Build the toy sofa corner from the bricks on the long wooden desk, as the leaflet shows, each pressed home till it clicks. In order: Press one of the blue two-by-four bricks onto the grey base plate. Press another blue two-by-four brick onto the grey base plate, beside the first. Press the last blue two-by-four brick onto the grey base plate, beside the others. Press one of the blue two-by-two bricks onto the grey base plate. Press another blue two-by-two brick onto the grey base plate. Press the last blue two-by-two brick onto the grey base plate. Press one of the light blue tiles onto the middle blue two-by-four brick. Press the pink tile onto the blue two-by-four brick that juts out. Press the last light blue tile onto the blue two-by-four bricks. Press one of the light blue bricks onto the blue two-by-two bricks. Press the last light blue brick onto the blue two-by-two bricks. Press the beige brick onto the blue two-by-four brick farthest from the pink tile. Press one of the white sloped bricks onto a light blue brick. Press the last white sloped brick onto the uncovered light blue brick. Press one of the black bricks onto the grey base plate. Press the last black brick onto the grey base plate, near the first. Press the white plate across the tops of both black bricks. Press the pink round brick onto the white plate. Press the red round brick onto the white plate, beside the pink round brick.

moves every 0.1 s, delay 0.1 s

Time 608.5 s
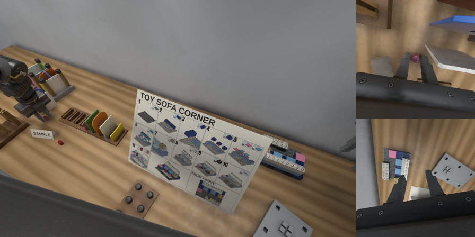C552 R611602297500600500497500400042e648516252 L345657372489599505544501590017e371558317 E515552

hold
L500498500
L500489500
L503477499
L515464496500505499500
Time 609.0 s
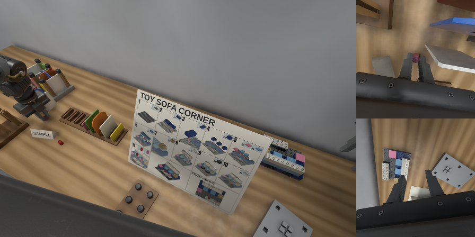C552 R611602297500600500497500400042e648516252 L345655372489599505544501590015e370558316 E515552

L528456492500511499500
L541455489499516499500
L548459487499519499500
L552462486499521499500
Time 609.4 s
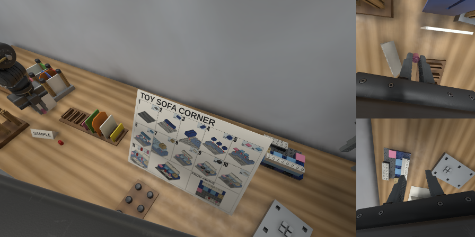C552 R611602297500600500497500400042e648516252 L354640370490599507555500584015e363548308 E515552

L553464486499522499500
L555465486498522499500e499485497
L556465485498522499500e503481502
L557466485498522499500e507475506
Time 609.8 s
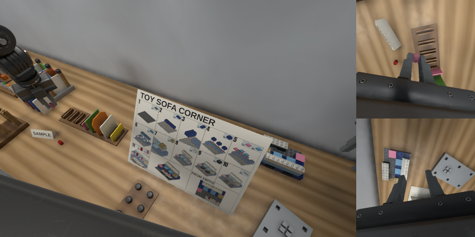C552 R611602297500600500497500400042e648516252 L375625364493599509577500564015e360543303 E515552

L556466484498522499500e510472508
L555466484498522499500e514468510
L556466484498522499500e517464511
L556467484498523499500e521464513
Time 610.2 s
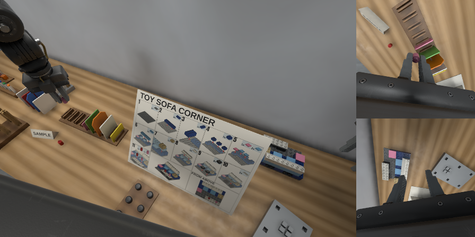C552 R611602297500600500497500400042e648516252 L397611358496600509592500538015e363532306 E515552

L556468483498523500500e524465514
L557472480498523500500e528464514
L559476478498524500500e529465514
L558483475497525499500e533471516
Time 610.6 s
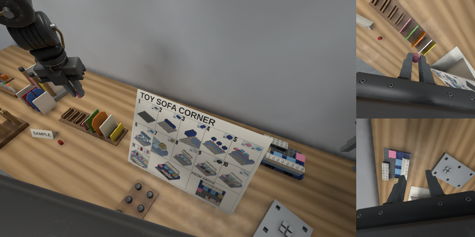C552 R611602297500600500497500400042e648516252 L419598352499600508600501508015e372518311 E515552

L559489472497525499500e535476518
L557496469498525500500e537480519
L557502466498526500500e542483521
L556508465498526500500e546487523
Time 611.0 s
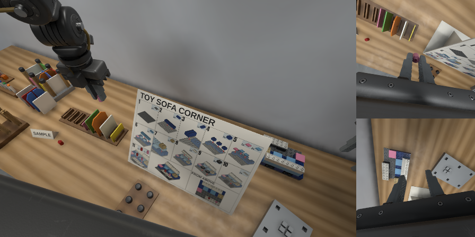C552 R611602297500600500497500400042e648516252 L442593341501600506596501474015e386507318 E515552

L555512464498525500500e551491524
L553517462498525500500e557495525
L551519462498524500500e562499524
L550520461498524500500e568502522
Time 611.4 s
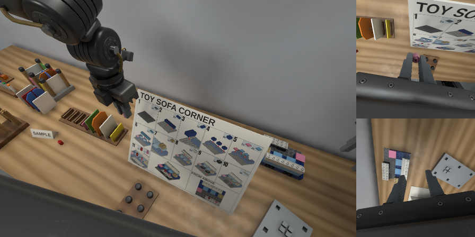C552 R611602297500600500497500400042e648516252 L463597328501600504581501442015e406503327 E515552

L551521461498524500500e574505518
L551521461498524501500
L551520461499524501500
L550520462499525501500
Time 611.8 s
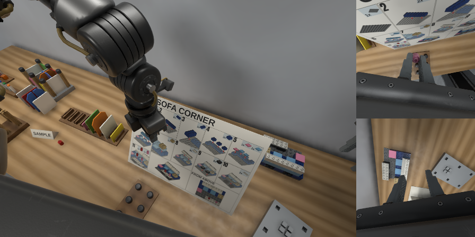C552 R611602297500600500497500400042e648516252 L483606313501600502558501419015e435504335 E515552

L548519463499524500500e573515494
L543517466499521500500e565514489
L537515471499518500500e553518490
L528511478500514500500e538517493
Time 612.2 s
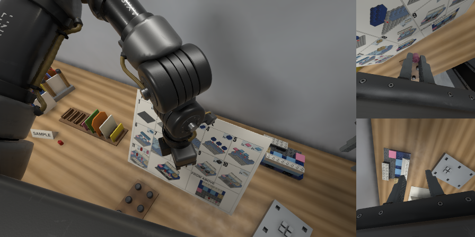C552 R611602297500600500497500400042e647516252 L503613298500600501529501404015e465510333 E515552

L518508486500509500500
L509504493500505500500
hold
hold
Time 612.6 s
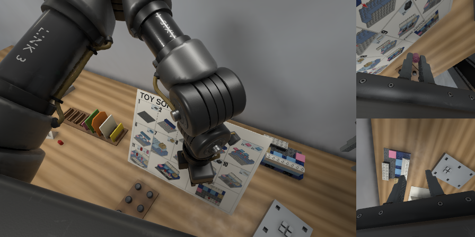C552 R611602297500600500497500400042e647516252 L511616292500600500514500401015e477514331 E515552

hold
hold
hold
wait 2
B500500497
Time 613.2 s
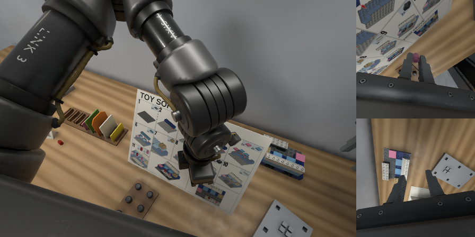C552 R611602297500600500497500400042e648516252 L511616292500600500514500401015e477515331 E515552

B500500487
B500500471
R501500498 B500500455
B500500443
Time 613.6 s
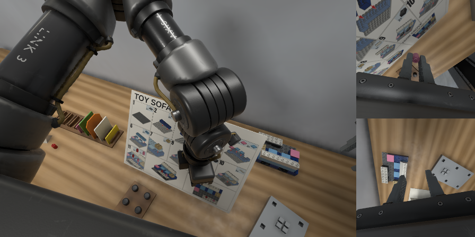C552 R611601297500600500497500400042e647516254 L512616292500600500514500401015e476514330 E515552

R502500498 B500500434
B500500426
B500500423
B500500423
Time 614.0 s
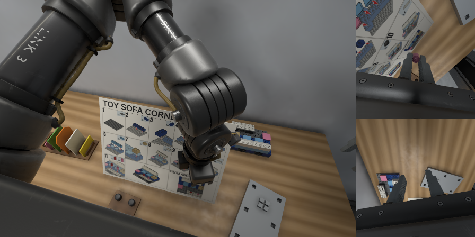C552 R611602297500600500497500400042e647516256 L511616292500600500514500401015e474514330 E515552

R500500499 B500500428
B500500435
B500500445
B500500457
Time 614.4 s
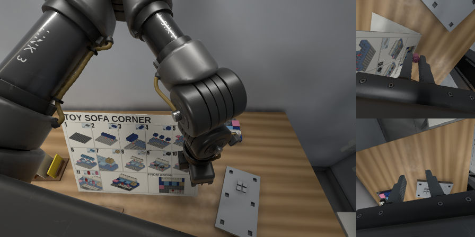C552 R611602297500600500497500400042e647516254 L511616292500600500514500401015e475515331 E515552

R498499501 B500500471
B500500487
R498499502
L498500501
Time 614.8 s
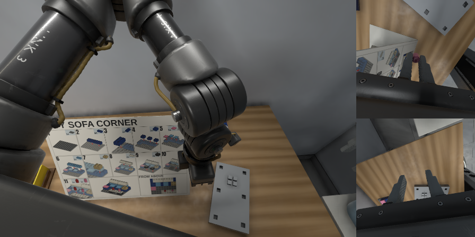C552 R611602297500600500497500400042e647516252 L511616292500600500514500401015e477514331 E515552

R499500501
hold
hold
hold
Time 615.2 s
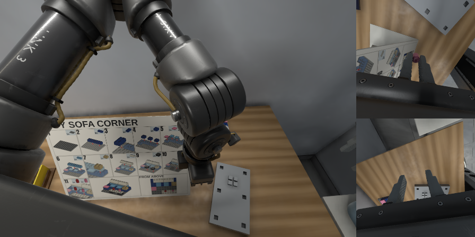C552 R611602297500600500497500400042e648516252 L511616292500600500514500401015e477514331 E515552

hold
L507501504500494500500
L516502508500486499500
L528503514500475499500
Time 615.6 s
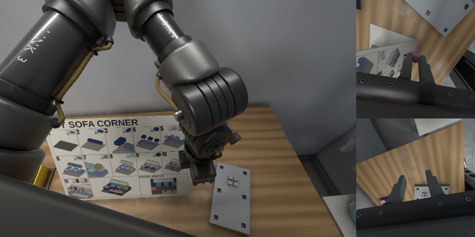C552 R611601297500600500497500400042e648516252 L513617293500600500519500402015e478515331 E515552

L537504519501466499500
L543505523501460498500
L544506525502458498500
L541507528502456498500
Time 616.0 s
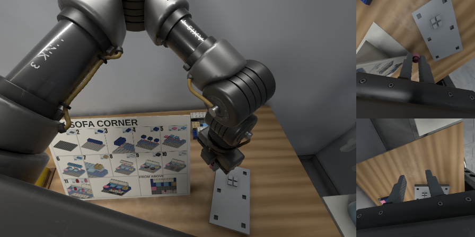C552 R611602297500600500497500400042e648516252 L528618301501600501562500422015e482518330 E515552

L535508531502454498500
L526509537502452498500e510516499
L517511542502451499500e506516501
L506512545503452500500e499516505
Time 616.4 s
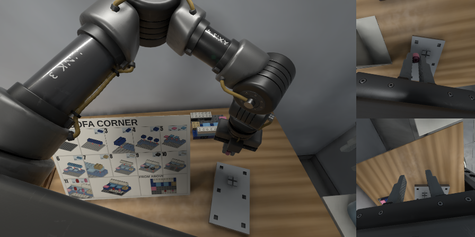C552 R611602297500600500497500400042e647516252 L540622314501600504597500475015e487525329 E515552

L497513546503453500500e495519508
L489513547503454500500e491519510
L484513546502457500500e487516511
L480513546502458500500e489513509
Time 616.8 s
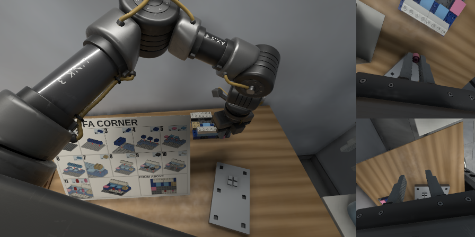C552 R611602297500600500497500400042e648516252 L539627333497600506592500539015e486532332 E515552

L479513546502459501500e490509507
L478513547502458501500e492512506
L479513546501459501500e495518505
L478515545501460501500e498522503
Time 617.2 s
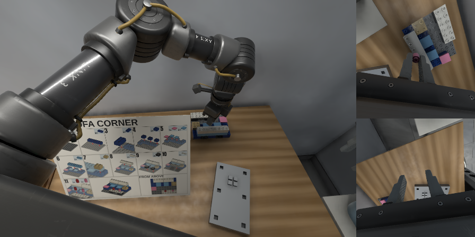C552 R611602297500600500497500400042e648516252 L530632351492600505555500583015e482537335 E515552

L478516544501461502500
L481517538501465502500
L485518532501471501500
L491518520501481500500
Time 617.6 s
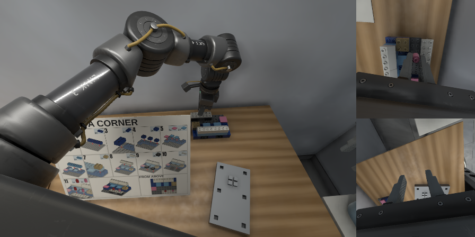C552 R611601297500600500497500400042e648516252 L522639368488599500506501600015e483546335 E515552

L496516510501491500500
L499511503
hold
hold
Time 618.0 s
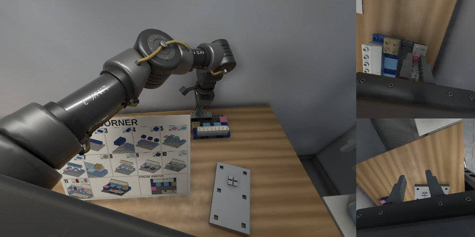C552 R611601297500600500497500400042e648516252 L520645372488599499493500600015e486554334 E515552

L500499500
hold
L500501500
L500505500
L500507500
L500506500
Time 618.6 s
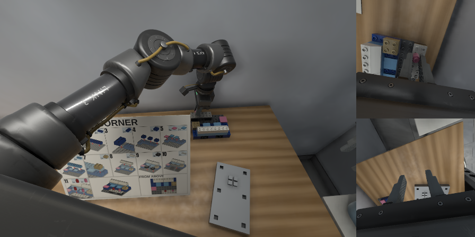C552 R611601297500600500497500400042e648516252 L520645372488599499494500600015e486555334 E515552

L500504500
L499504500
L499504500
L500505500
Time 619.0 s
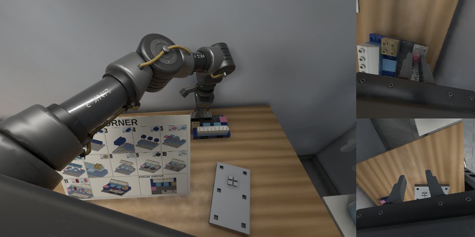C552 R611601297500600500497500400042e648516252 L520647372488599499494500600015e486556333 E515552

L500504500500500501500
hold
L500502500
hold
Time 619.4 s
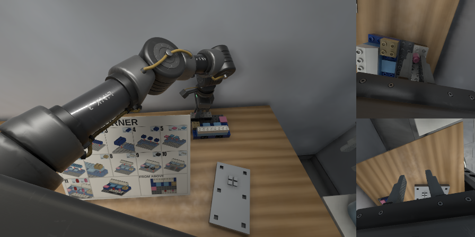C552 R611601297500600500497500400042e648516252 L520649372487599499494500600015e488558332 E515552

hold
L500501500
L500500500500500500511
hold
L500499500
